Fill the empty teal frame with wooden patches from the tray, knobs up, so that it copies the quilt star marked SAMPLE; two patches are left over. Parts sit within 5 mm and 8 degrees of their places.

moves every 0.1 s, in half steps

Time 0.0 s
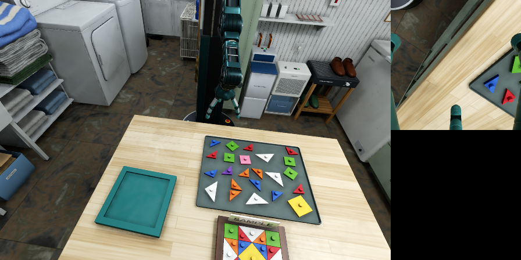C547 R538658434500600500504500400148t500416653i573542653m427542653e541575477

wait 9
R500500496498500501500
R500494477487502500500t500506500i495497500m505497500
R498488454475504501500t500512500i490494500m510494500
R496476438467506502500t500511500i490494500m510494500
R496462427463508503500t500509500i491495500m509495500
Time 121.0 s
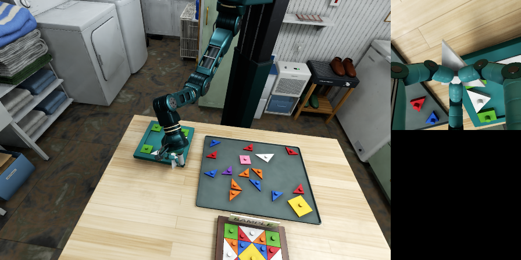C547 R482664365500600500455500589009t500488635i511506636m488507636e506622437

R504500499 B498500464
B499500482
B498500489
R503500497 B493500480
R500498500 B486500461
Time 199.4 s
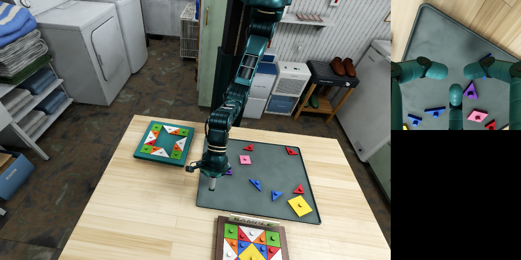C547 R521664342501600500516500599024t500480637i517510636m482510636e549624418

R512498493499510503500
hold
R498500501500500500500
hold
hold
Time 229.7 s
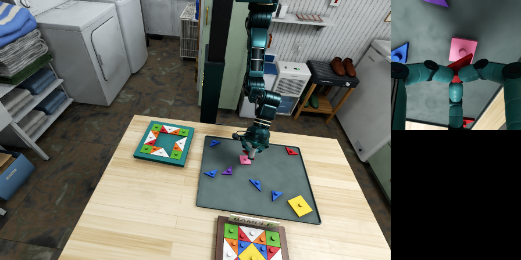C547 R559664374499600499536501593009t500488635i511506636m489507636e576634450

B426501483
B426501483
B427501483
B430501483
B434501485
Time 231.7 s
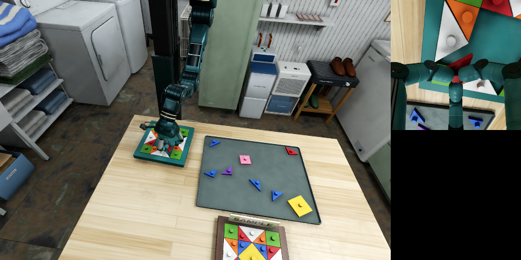C547 R476668383500600500547501588009t500488635i511506636m489507636e498635459

R496528501
R498518501
hold
hold
hold
R503506501
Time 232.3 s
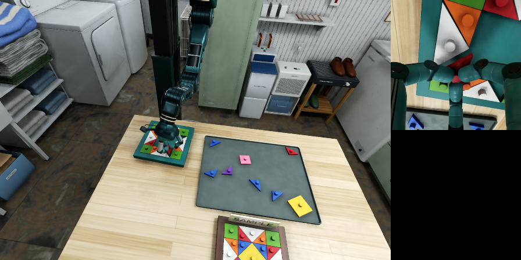C547 R475671383499600499547501588009t500488635i511506636m489507636e498636460

R503514501
R502516499
R500514500
R500512500
R500512500
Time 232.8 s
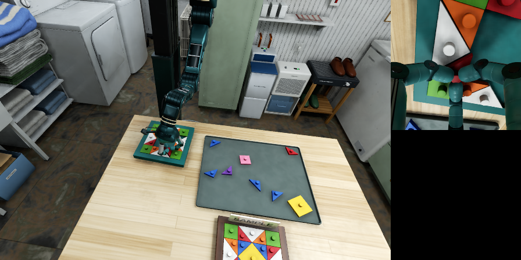C547 R476675383500600500547501588009t500488635i511506635m489507636e498637461

R499510498
R501510497
R501508497
R500504496
hold
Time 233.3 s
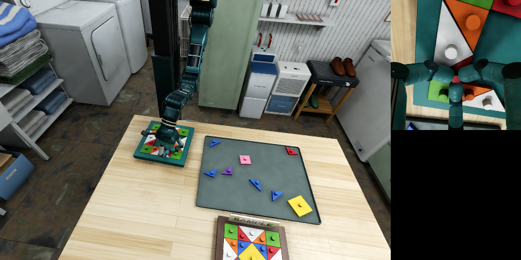C547 R476677383499600500547501588009t500488635i511506635m489507635e498637461

hold
R500502500
hold
Rt500508495i487492489m513492489
R500500500t500503499i495497497m505497497
Rt500499500i501500500m499500500
R500498500t500498500
Rt500498500i502501500m498501500
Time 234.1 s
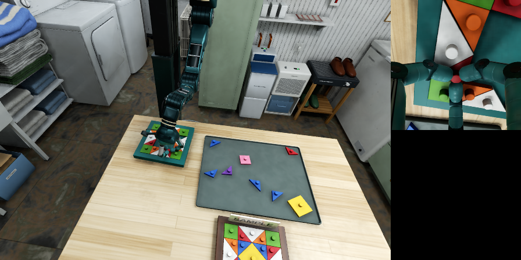C547 R476676383500600500547501588012t500486636i512507636m488507636e498637461

R500498500t500498500i502501500m498501500
R500498500t500495500i505503500m495503500
Rt500495500
hold
Rt500498501
hold
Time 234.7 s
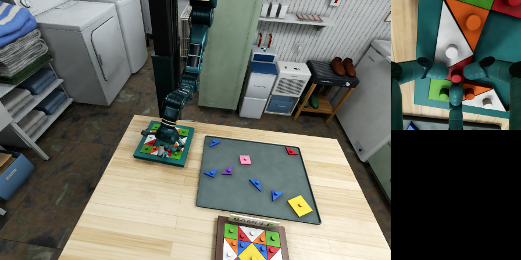C547 R476676383499600499547501588024t500480636i517510636m482510636e498637461

R500496500
R500474500500502500500
R501452502500506500500
R501444504500518500500
R502452506500532500500
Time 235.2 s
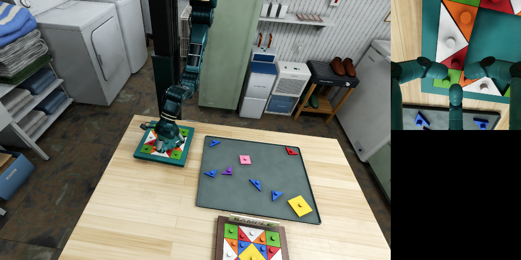C547 R476669383499600499552501586024t500480637i517510636m482510636e498635459

R505468507500538500500
R505484509502540499500
R507496512502540499500
R507500512500540500500
R509500514500540500500
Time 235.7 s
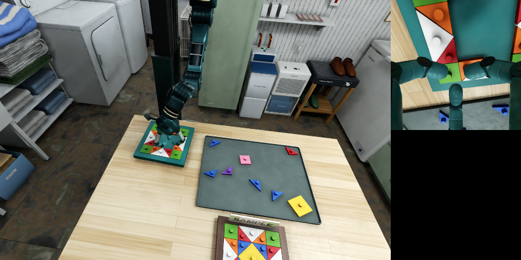C547 R477664386500600499580501560024t500480637i517510636m482510636e501633457

R510500515500540500500
R513500517500538500500
R513500518500538500500
R515500518502540499500
R518500519502540499500
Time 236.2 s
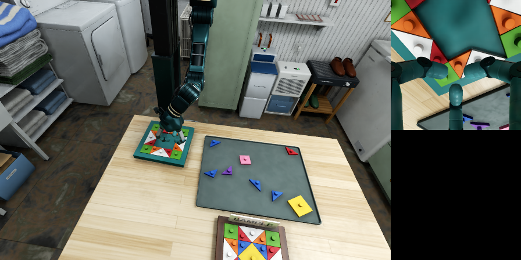C547 R481664390500600499596500528024t500480637i517510636m482510636e504633456

R519500521502538499500
R520500520500538500500
R521498516498540501500
R521498511496538501500
R523498498491534499500
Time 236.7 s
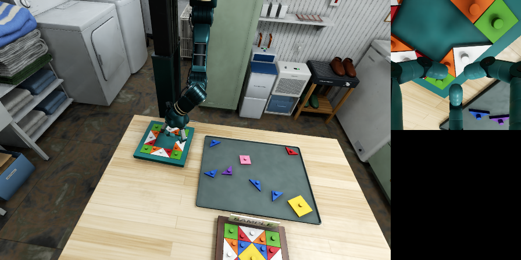C547 R486664394499600497600501494024t500480637i517510636m482510636e507632456

R530500482484530497500
R537502467478526491500
R542504458474522486500
R547502455472522483500
R548500456472522483500
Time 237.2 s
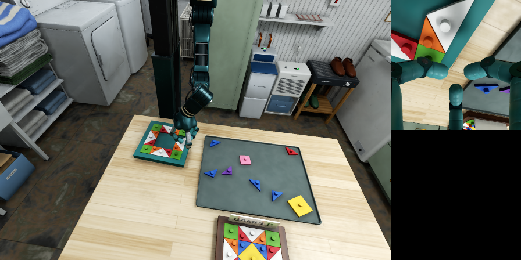C547 R496665384506597475595487473024t500480637i517510636m482510636e510631455

R547498461473524480500
R546498463475524479500
R545496466477526479500
R544494469480526480500
R543494471481526479500
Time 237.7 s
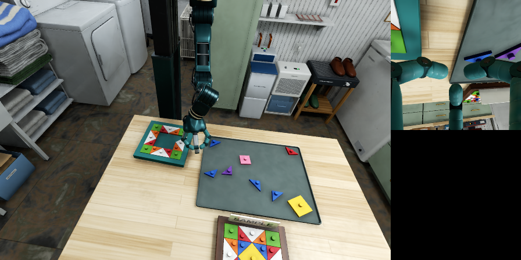C547 R508663374514588454583465458024t500480637i517510636m482510636e513631455

R543492473481528477500
R542492476483528477500
R541492478485528478500
R537492480487530477500
R536492482489530476500
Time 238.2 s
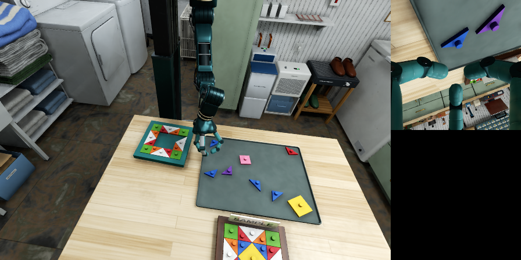C547 R519661368516577438561443445024t500480637i517510636m482510636e516631455

R535492485491530476500
R536494487492530478500
R534494489493530477500
R533496492495530476500
R532496494497532475500
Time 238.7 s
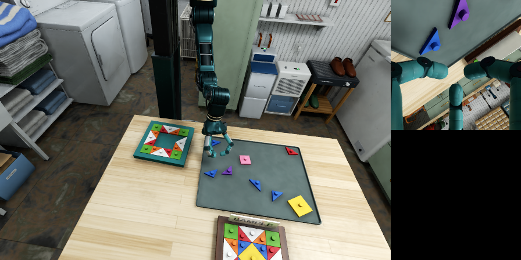C547 R527660364513570430532430436024t500480637i517510636m482510636e519631455

R531496497500532477500
R530498501502532476500
R529500504502532478500
R530502506504532477500
R528502507504532477500
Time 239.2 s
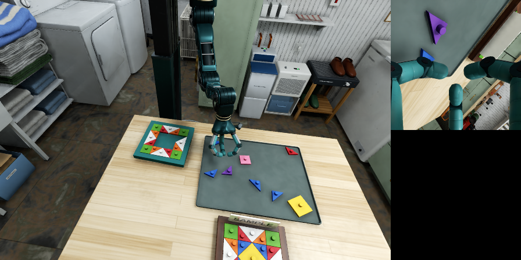C547 R535660365506570428497428430024t500480637i517510636m482510636e521631455

R527502509507532478500
R528504513509530479500
R530504517511530479500
R531506520513532478500
R529506521514532480500
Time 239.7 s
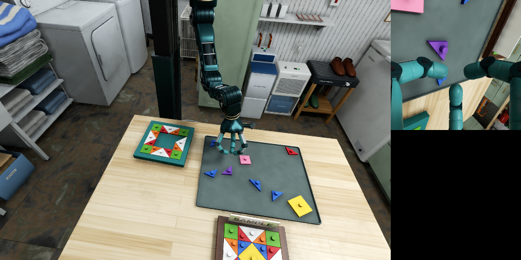C547 R542661368501574433467437429024t500480637i517510636m482510636e524630455

R530508523516530481500
R531508527516530481500
R532508528519530482500
R532508533519528482500
R532506535522528483500
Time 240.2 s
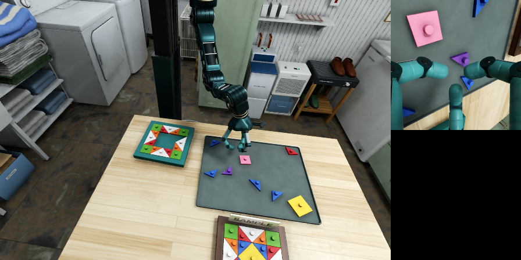C547 R550663377497585447438457435024t500480637i517510636m482510636e527630455

R533506537524528485500
R534506539525528486500
R533506541525526486500
R534504545527526486500
R535502547527526488500
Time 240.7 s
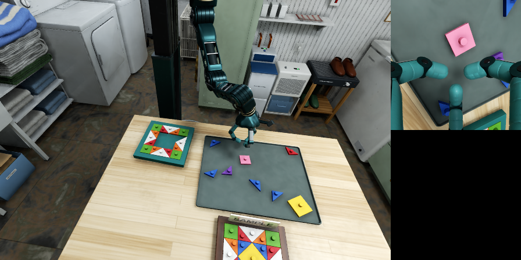C547 R559665388498595469419480445024t500480637i517510636m482510636e529630456

R534500549530524489500
R532498552531522492500
R532496552532522494500
R531498548530524495500
R529498538524526495500
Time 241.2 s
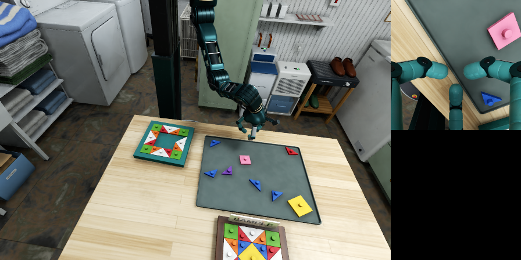C547 R568665401500600495408498461024t500480637i517510636m482510636e532629456

R528500517514530497500
R529500498506536500500
R527500488503540501500
R528500483500540500500
R526500484500540500500
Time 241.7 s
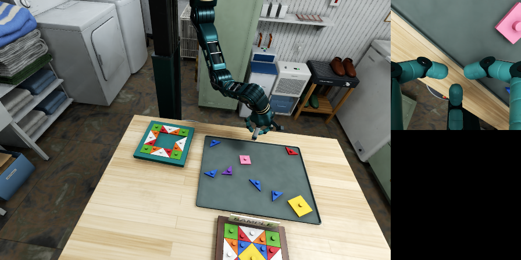C547 R575665400500600500400500493024t500480637i517510636m482510636e535629457

R526500484499538498500
R522498483497538499500
R520500484498536501500
R514500491500524500500
hold
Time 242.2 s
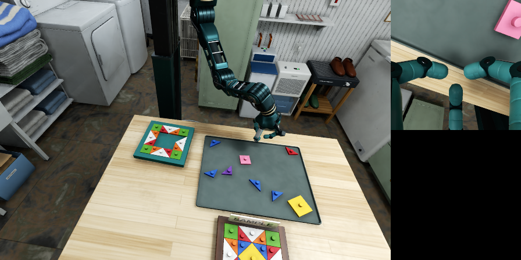C547 R580665397500600500402500520024t500480637i517510636m482510636e538628458

hold
hold
hold
R507500495498516501500
R513498489500532500500
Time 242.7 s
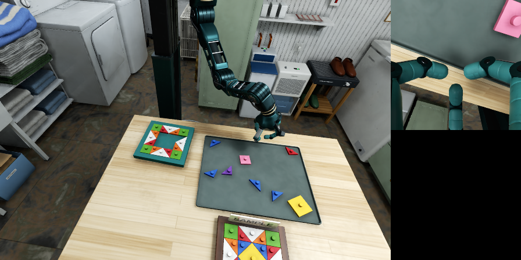C547 R580665396500600500404500527024t500480637i517510636m482510636e539629458

R514498486500540500500
R514498486500540500500
R513500489498538501500
R511500489497536499500
R507500491497530499500
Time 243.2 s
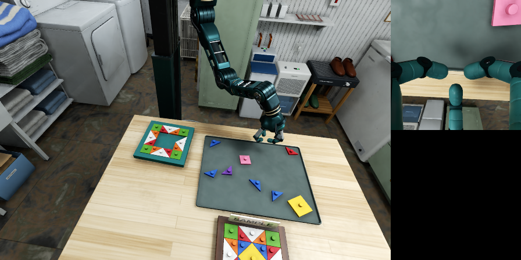C547 R583664393500600500418500558024t500480637i517510636m482510636e542628459

R506500493500522500500
R504500499500512500500
hold
hold
hold
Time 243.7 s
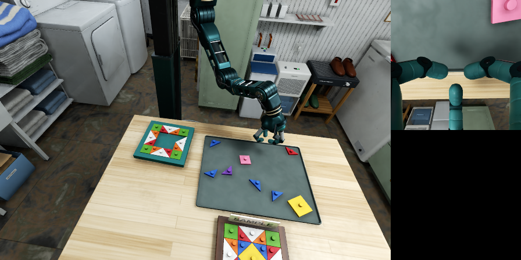C547 R584664392500600499423501564024t500480637i517510636m482510636e543628460

B504500501
B516500501
R502500499 B532500503
B547500504
B555500506
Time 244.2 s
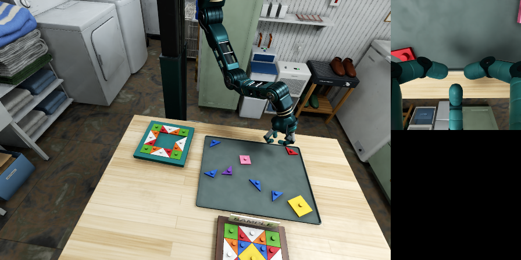C547 R595664391501600499423501563024t500480637i517510636m482510636e554628458

B556500506
B549500505
B536500504
B519500502
hold
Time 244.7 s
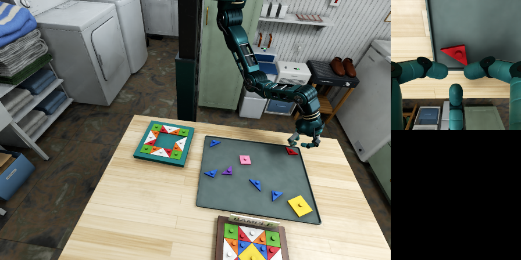C547 R620665388500600500422500562024t500480637i517510636m482510636e576628455

hold
hold
hold
hold
hold
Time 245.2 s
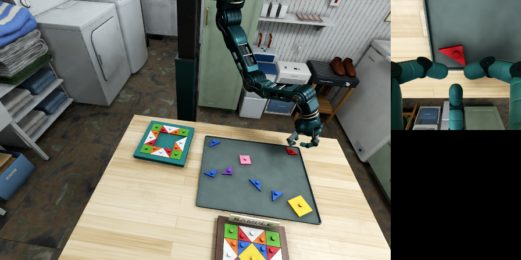C547 R619665388500600499422500562024t500480637i517510636m482510636e576628455

hold
R496518501
R497538499
R500554500
R501552497
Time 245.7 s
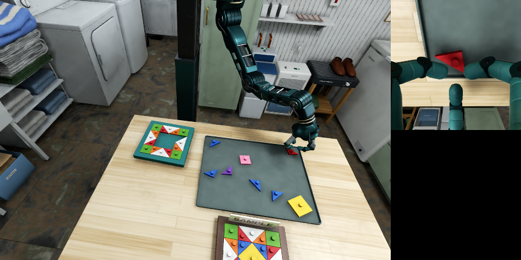C547 R618672388500600500422500562024t500480637i517510636m482510636e575630456

R500542500
R498530501
R498520501
R500516500
R502512499
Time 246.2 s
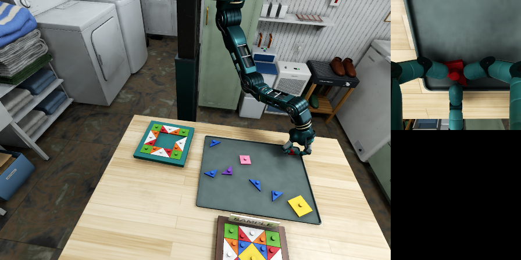C547 R618679388500600500422500562024t500480637i517510636m482510636e574632457

R503510501
R501506502
hold
hold
Rt500506500i496498501m504498501
hold
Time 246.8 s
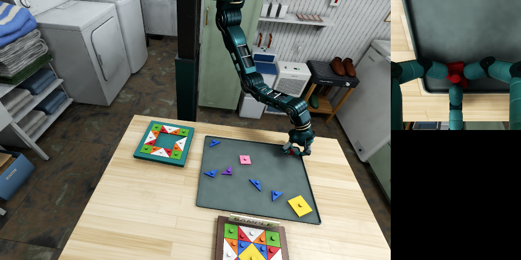C547 R618680388500600499422500562023t500481637i517510636m483510636e574632458

Ri496498500m504498500
Rt500504500i495497500m505497500
Rt500504500i495497500m505497500
Rt500504500
Rt500502498i496498497m504498497
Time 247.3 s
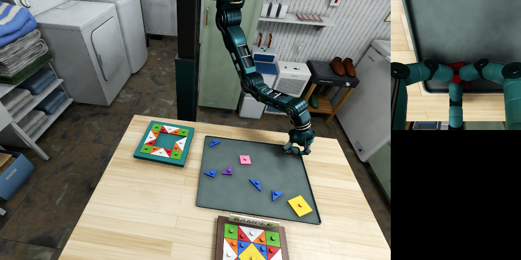C547 R618680388500600499422501562010t500488638i512507638m488507638e574632458

Rt500507493i489494490m511494490
Rt500512489i483490484m517490484
Rt500513489i482490483m518490483
Rt500513490i482490484
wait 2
R500480500
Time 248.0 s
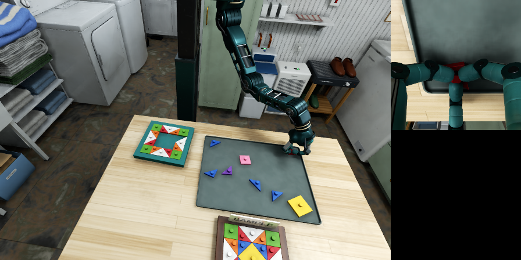C547 R618680388500600499422500562009t500488636i511506636m489507636e574632458

R498456501500498500500
R493432503500488500500
R486426508500476500500
R480442510500466500500
R478470510500462500500
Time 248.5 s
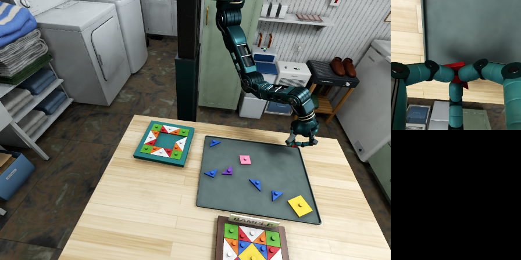C547 R616666390501600499413501550009t500488636i511506636m489507636e573630455

R475488512503460501500
R473496514503460501500
R472498517500460500500
R470502518500460500500
R468502518500460500500
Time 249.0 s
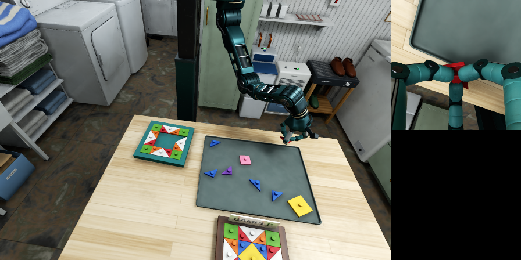C547 R609664393500600499401501517009t500488636i511506636m489507636e569631454

R464500518502460499500
R463500520503460501500
R462500519501460502500
R463500520500460500500
R463500514497462499500
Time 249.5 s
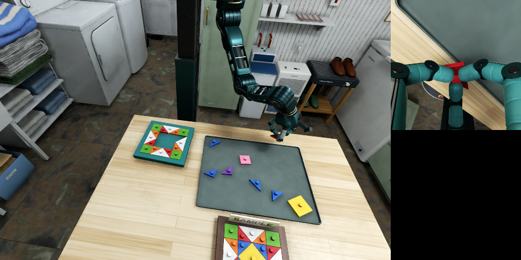C547 R600664398501600499402500481009t500488636i511506636m489507636e564633453

R469498497490468497500
R471496475481472494500
R471498457473478497500
R466502449467482504500t500512491
R462502446467482508500
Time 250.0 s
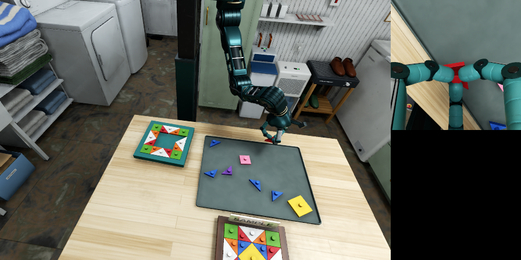C547 R591664391504598481409496458009t500488636i511506636m489507636e559634453

R459498449468480512500
R458496452469478514500
R457494454469478514500
R458494456469478514500
R457492461470476516500
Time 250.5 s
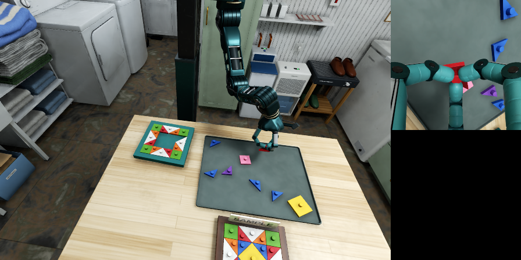C547 R582663379500591458419475447009t500488636i511506636m489507636e556634453

R458492462472476517500
R459490464475476518500
R459488466475474520500
R459488471476474522500
R460490474478474521500
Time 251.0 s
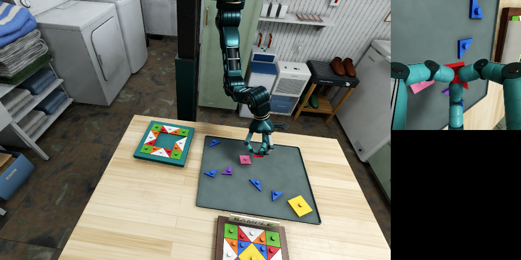C547 R570660368499577436440448439009t500488636i511506636m489507636e552635453

R462490478481474522500
R463488480482472522500
R461488483483472523500
R460490485486472525500
R463492488486472525500
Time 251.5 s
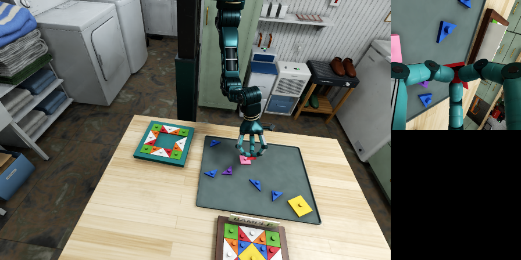C547 R560657363502566425468429437009t500488636i511506636m489507636e549636454

R465494492488472526500
R464494494491472527500
R464496496493472526500
R463498499493470526500
R462500501495470527500
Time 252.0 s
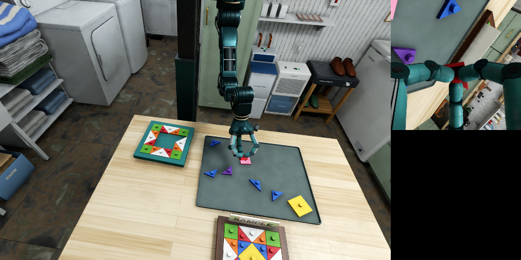C547 R551656361508560421502420440009t500488636i511506636m489507636e545638455

R463500505497472527500
R464500507500472528500
R463504510502472527500
R463504514504472528500
R461506517504472528500
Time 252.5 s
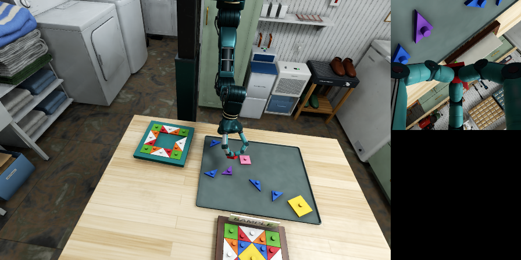C547 R541656363513563424536425444009t500488636i511506636m489507636e542638456

R460508519506472528500
R459510522510472526500
R458510524512472527500
R457510527512474527500
R456512531514474527500
